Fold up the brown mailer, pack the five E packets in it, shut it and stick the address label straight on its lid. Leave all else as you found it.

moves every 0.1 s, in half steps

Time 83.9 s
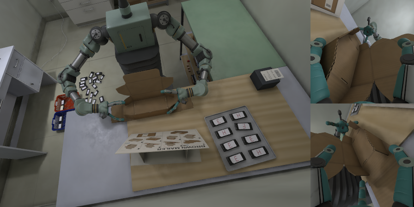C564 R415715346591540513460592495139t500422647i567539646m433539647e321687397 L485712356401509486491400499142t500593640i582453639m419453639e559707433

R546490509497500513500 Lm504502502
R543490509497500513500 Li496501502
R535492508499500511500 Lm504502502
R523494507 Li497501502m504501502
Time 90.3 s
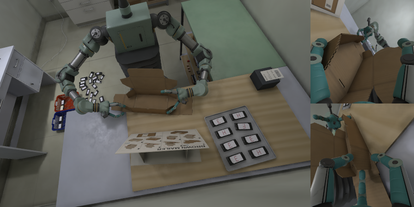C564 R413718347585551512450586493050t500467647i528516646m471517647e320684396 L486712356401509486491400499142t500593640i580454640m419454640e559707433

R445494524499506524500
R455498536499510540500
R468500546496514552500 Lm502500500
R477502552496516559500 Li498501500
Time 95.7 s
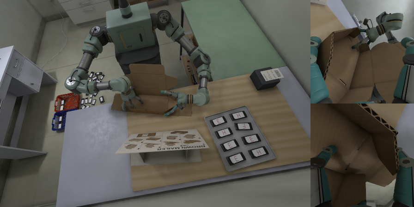C564 R425728364494600500401494513134t500425647i565538647m434538647e359665367 L485711355401509512491400501142t500598636i588450635m415451636e552701419

Ri500499500 Li494502504
Li493503504
Rt500498500i501500500 Li493503504
Li493502504
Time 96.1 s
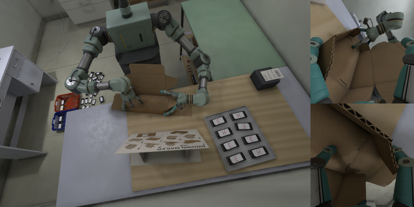C564 R425728364494600500401494513134t500425647i565537647m434538647e359665367 L484712355401509512491400501142t500598636i585451636m415451636e552701418

Rm501500500 Li494502504
hold
hold
Rm500500499 Lm502501501
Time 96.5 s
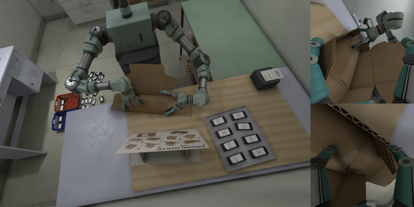C564 R425728364494600500401494513134t500425647i566538647m435538647e359665367 L484712355401509513491400501142t500598636i584451637m415451636e552701418

Rt500497499
Rt500500499i499499500 Lt500498502
R501506504501502504500t500510500i491495500m499500500 Lt500496503i493504505m506503504
R504506505501504504500t500512500 L494496502500502500500t500487506i482511509m518510509
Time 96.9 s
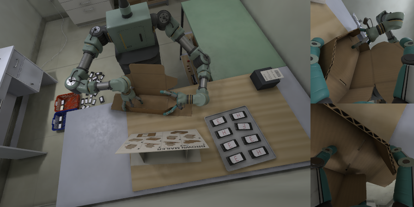C564 R426728364494600500401494514129t500428646i561535647m435538646e359665367 L484712355401509513491400501142t500595639i583452638m417452637e552701418

R505506506t500512500i491495499 L494496499500504500500t500479508i469518512m530517512
R504506505t500509501i500500499 L496496498
R504506502502502506500t500508501i503502500 L496494498501504502500t500507498i502498500m495497499
R503510503t500507501 Lt500515495i507493497m491492496
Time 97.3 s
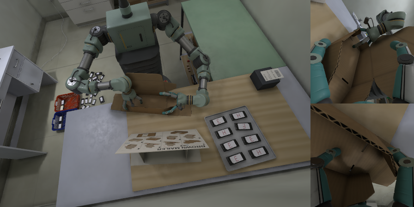C564 R427728364495600501401495515122t500436646i559534646m434538646e360665367 L484712355401509514491400501142t500584644i578456641m423458642e551701417

R503510503t500507501 Li507493496m491491495
R504506502501500507500t500507500 Lt500505497i504496497m494494496
R505506503t500507501
R508506504
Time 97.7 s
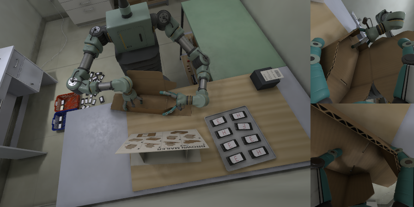C564 R428728363494600501401494515123t500439646i562538646m434538646e362665366 L484711355402509515491400501142t500593639i584451638m415450638e551700416

R508506504 Li499500500m501500500
R510508502501500507500 Li499501501m502501500
R510508502 Li498501501m502502501
R510508502 L498498501i498501501m502502501
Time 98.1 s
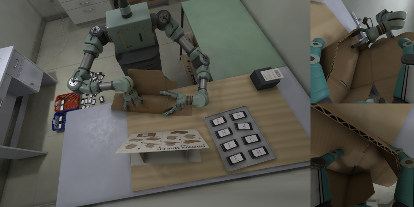C564 R430728363494600501401494516122t500442646i562539646m434538646e363665366 L484711355402509515491400501142t500593639i583452638m416451638e551700416

R510508502t500498501i490491503m510495503 Li498502501m502502501
R510508502t500497501 Lm503502502
R510510502m508495502 Li499501501m504502502
R510510502 Lm504502503
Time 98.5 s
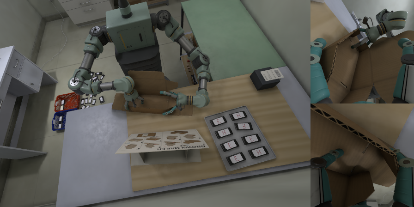C564 R431728363494600501402494516111t500442647i556535647m443533649e364665366 L484711355402509515491400501142t500593639i581453639m417452637e551700416

R511510501 L496498501498500501500m505502503
R513510503502498509500 Li499501501m505503503
R513510503 Lm506503504
R513512503
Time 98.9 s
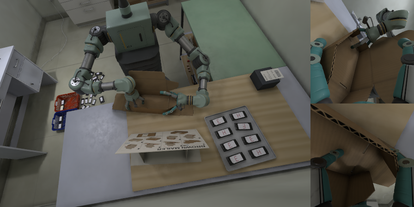C564 R432728363493600501402493516109t500443647i555534647m443533649e366665365 L485711355402509516491400501142t500593639i581453639m416452637e550700416

R513512503 Lm507503505
R513512503 L494498502m508504506
R511512504
R513512503 Lm509505506
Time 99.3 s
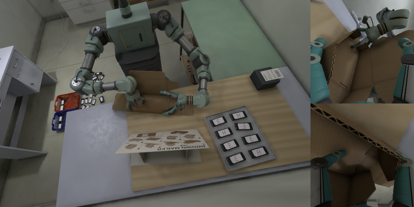C564 R433728362493600501402493516104t500448647i552531648m444535648e368665365 L485711355402510516490400501142t500593639i582453639m416452638e551700415

R513512503502498509500 Lm510505506
R513512503 Lm511505506
R515512503500498510500 Lm511505507
R515512503 Lm512505507
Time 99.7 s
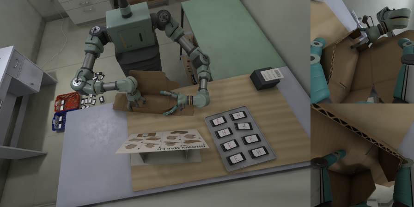C564 R435728362493600501402493516105t500447647i553533648m444535648e369665365 L485711355402510516490401502142t500593639i583453639m416452638e551699415

R515512503502498512500 Li497501502
R514512502 Lm513506507
R515514503502498512500 Li496501503m514506508
R515514503502498512500 Li495501503m514506508
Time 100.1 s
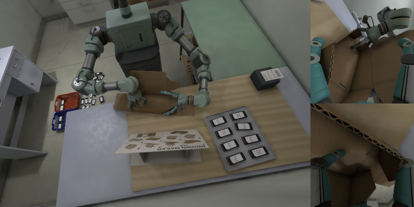C564 R436728362492600501402492516107t500446647i553534648m444535648e371665364 L486711355402511516489401502142t500593639i584452638m417452638e551699415

R515514503 Li494501503m514506508
Li492502504m515507508
hold
Li491502505m516507509
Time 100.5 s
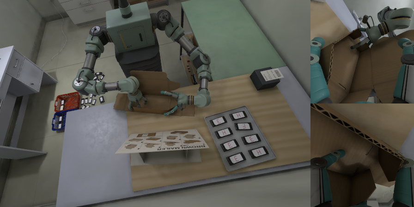C564 R437728362492600501402492517107t500446647i553535647m444535648e371665364 L486711355402511516489401502142t500593639i584452638m417453638e551699415

Li491502505m516507509
Lm517507509
Li490503505
Li489503506m518508510
L484498503t500502499i491502505m516506509
R505512503 L487498503
R501512504 L491498502m517506509
R498510504 L494498502
R497508505 L496498501m517506508
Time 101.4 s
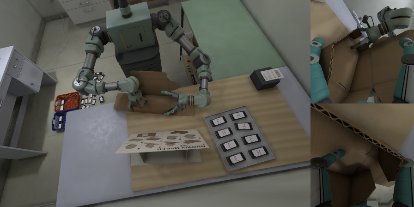C564 R436728362492600501402492516107t500445647i553534648m443535648e371664364 L486711355402511516489401502142t500595639i583453638m417453638e551699415

R492504506501498504500 L496498501501500504500
R486496508499498496500 Li490501505
R478486510498498481500t500498500i497497500m502498500
R470478511495498468500 Li490500504m514504506
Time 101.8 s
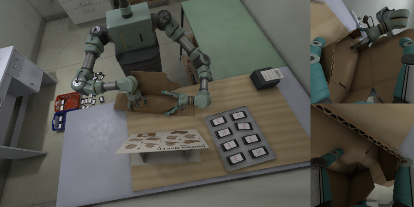C564 R435727363495600501401495516107t500441647i552530648m444532649e367665365 L487711355402509517491400502142t500595639i583454639m420455640e551699415

R466474509494500454500t500502500i497498500m503499500 Lm512502505
R468476508492500445500t500504500i495497500m505497500 Li492498503
R478482505492500455500t500506500i493496500m506496500 Lm509500504
Rt500506499i492496499m507496499 L497502503i493497503m508499504
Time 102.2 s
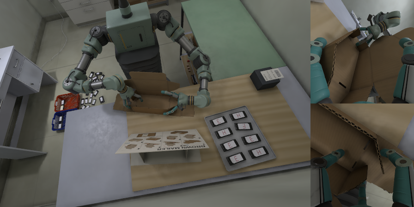C564 R431724364523597496404523515097t500445647i549528648m449530649e348672372 L486711355402509516491400502142t500595638i582455639m422456641e551699415

R497494503t500507499i491495499m508496499 Lm507498503
R500496503500500497500t500508499i490494498m509495499 Li493497503m507498503
R500498503t500510499i488493498m510494499 Li492497502m507498502
Rt500498500i501501499m501500499 Li492496502m507498502
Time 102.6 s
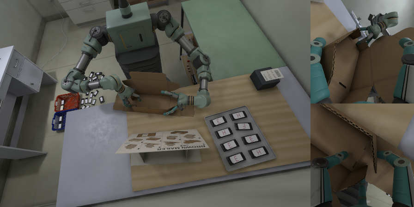C564 R431723364527596496405527515076t500455646i539523646m459524647e345673374 L486711355402509516491400502142t500595638i582454639m420454640e551699415

Ri505503500 Lm506498502
Rt500494501i507504501 L500496503500500500500m506498502
Rm498501500 L500498503i493497502m506498502
Ri502500500 L500498503i494497502m505498502
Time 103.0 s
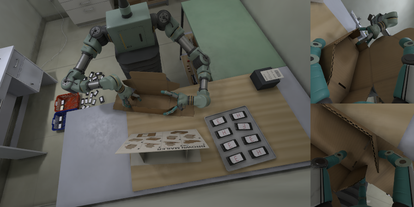C564 R431723364527596496405527515085t500450647i545526647m457525647e345673374 L486711355402509517491400502142t500595638i581452638m419453639e551699415

Ri499499500 Li494498502
Lm505498501
Lm505499502
R497496503498500491500i498498500 Li495499502m504499501
R493492503495500478500 L501504504502498499500
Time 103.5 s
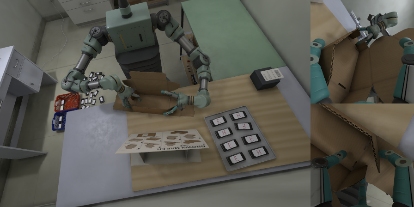C564 R431723364528596496405528515086t500450647i545526647m457525647e345673374 L486711355402509517491400502142t500595638i581451638m419452639e551699415

R485490504493500462500 Li495500503
R480488503493500449500 L499504506m504499502
R478490505491500441500i498498499 Li495500503m504499502
R478490505491500438500 Lm503499502
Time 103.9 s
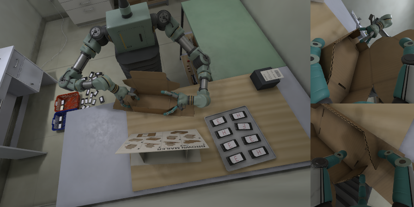C564 R429722364551586492415552513084t500450647i544525647m457525647e331681384 L486711355402509516491400502142t500595638i583451638m418452638e551699416

R481492505490500439500i499500500 L501502504501498502500
R483494504490500439500i501501500 Lm504500502
R485494504490500446500 Li494500502
R488496502492502458500
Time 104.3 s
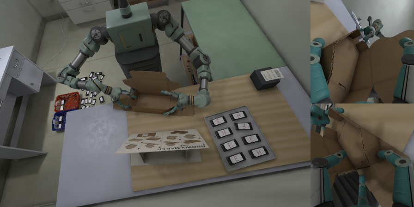C564 R427720365577563488438578510085t500450647i544525646m457525647e318688401 L486711355402509516491400501142t500595638i583452638m417452638e551700416

R493496501494502474500 Li495500502m505500502
hold
R500496500499500493500
R501498502 Lm504500502
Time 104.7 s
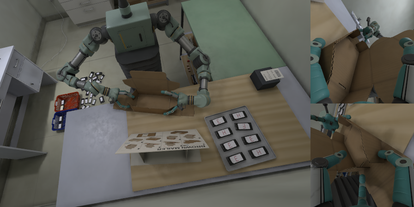C564 R426720364584553486447585508085t500450647i544525646m457525647e315690406 L486711355402509516491400501142t500595638i582452638m418452638e551700416

hold
hold
Lt500504497i499498500m501498500
Li500497499m500498499
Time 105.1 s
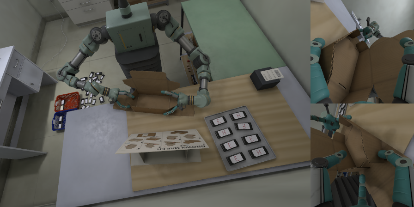C564 R426720364584552487448585508085t500450647i544525646m457525647e315690406 L486711355402509516491400501142t500597637i583452638m417452637e551700416

Ri499500501 Lm500498499
Lt500501499i500498499m500498499
hold
R504496502i499499500 L500498503500500500500i500499499m499499499
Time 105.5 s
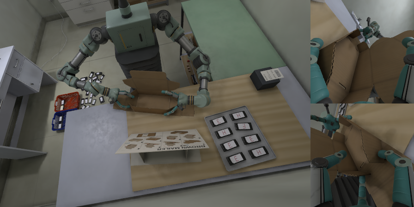C564 R426720364584553487448585508085t500450647i544526647m456525647e315690406 L486712355402509515491400501142t500599635i584450636m416450636e551700416

R507496502 Li500499499
R514498502 Li501499499m499500499
R520498502i499499500 Li501500499
R524498501
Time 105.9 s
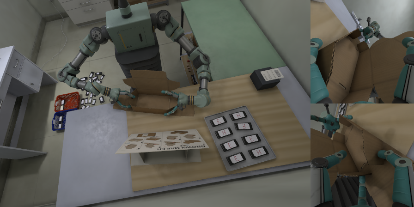C564 R428720364584553487448585508085t500450647i544525647m456526647e316691405 L486712355402509515491400501142t500599635i585450635m415450635e551700416

R526498500 Li501500500m499500500
R527498499500502500500 Li501500500
R527498499 Li501501500m499501500
R527496499m499499500
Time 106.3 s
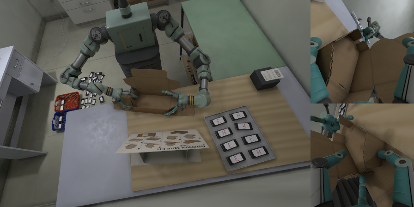C564 R432720364584553486448585509085t500450647i543526647m456526647e319693402 L486712355402509515491400501142t500599635i586450635m413450635e551700416

R527496499i500499500
R527498499 Lm501501501
R524498498 Li499501501m502501502
R522498498i500498500m500498500
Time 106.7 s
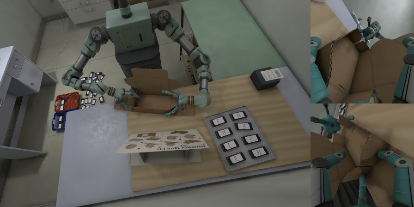C564 R436720363584553486448585509085t500450647i543526647m456526647e322695400 L486712355402509515491400501142t500599635i587450634m412450634e551699416

R517496499m500497500 Lm503501502
Ri501498500 Li498501502
Ri501497500 Lm504501502
Lm504501502
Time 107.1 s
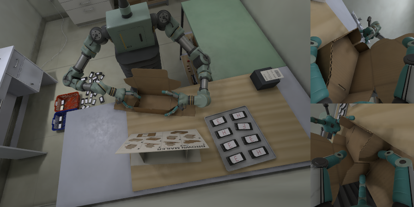C564 R437720363584553486448585509085t500450647i543526647m456526646e323695398 L486712355402509515491400501142t500599635i587450634m413450635e551699416

Li497501502
Rm500497500 Lm503501502
Li496501503m503501503
R506498501 Lt500499500i498500501m501500501
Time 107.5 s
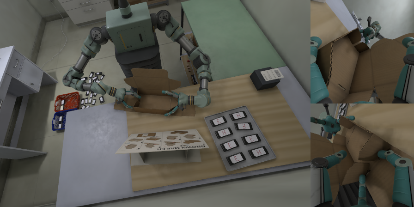C564 R437720363584553486448585509085t500450647i543525646m456526646e323695398 L486712355402509515491400501142t500599635i587450635m414450635e551699416

R512498498500498500500m500497500 Lt500495503i493503504m507504504
R516498497
R519496498m500497500
R516496497499498498500
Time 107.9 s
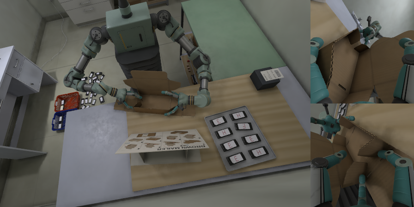C564 R439720362583554487447584509085t500450647i544525646m456525646e325696397 L486712355402509515491400501142t500594638i584452636m417453637e551699416

R512496498
Li496502503
hold
hold
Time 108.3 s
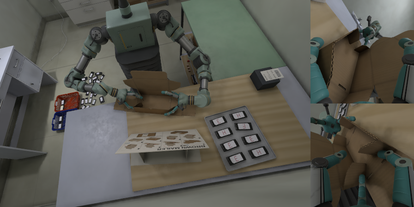C564 R440720362584553487447585508084t500450647i543525646m457524646e326696396 L486712355402509515491400501142t500594638i584452636m417453637e551700416

hold
Ri502498500
hold
Rm500499501
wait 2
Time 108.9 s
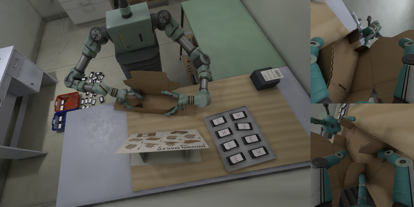C564 R440720362584553487447585508084t500450647i543525646m457524647e326696396 L486712355402509515491400501142t500594638i584452636m418453637e551700416

Rm499499500
Rm499500500
Ri502498501
hold
hold
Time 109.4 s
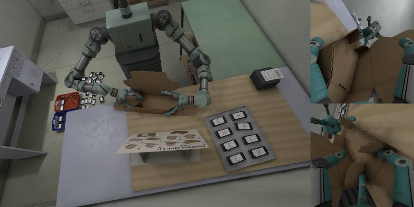C564 R440720362584553487447585508084t500450647i544525647m457524647e326696396 L486712355402509515491400501142t500594638i584452636m418453637e551700416

Lm503501502
Rm498500500
hold
Ri501498500
Rm498501500
Rm498501499
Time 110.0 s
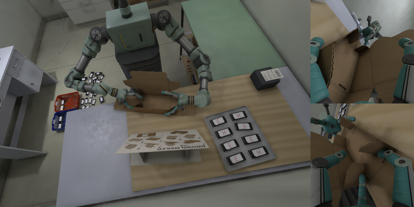C564 R440720362584553487448585508084t500450647i544525647m457525647e326696396 L486712355402509515491400501142t500594638i584452636m418453637e551700416

hold
Ri501499499 Lm503501502
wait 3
Ri502499500
Rm499500501
hold
Rm499499501
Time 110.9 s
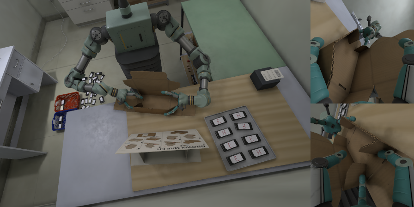C564 R440720362584553487448585508085t500450647i544525646m456526647e326696396 L486712355402509515491400501142t500594638i584453637m418453637e551700416

Ri502499501
hold
hold
hold
hold
hold
hold
hold
hold
Ri502499500
hold
hold
hold
hold
Rm498498500
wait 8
Ri503500500
hold
hold
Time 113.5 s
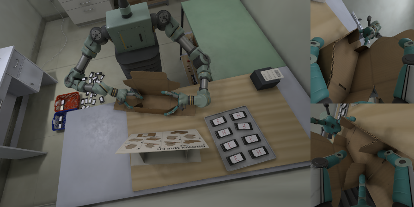C564 R440720362584553487448585508085t500450647i544525647m456525647e326696396 L486712355402509515491400501142t500594638i584452637m418453637e551700416

hold
hold
hold
hold
hold
Rm499499499
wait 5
Ri502499500m499499501
